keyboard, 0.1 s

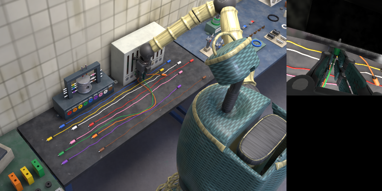R 84 1434 1445, -10 99 10, 73 0 68, 12. Base. Camera 2312, 5 74 67, 100 -7 0

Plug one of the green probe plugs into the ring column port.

> d2 s3 z10
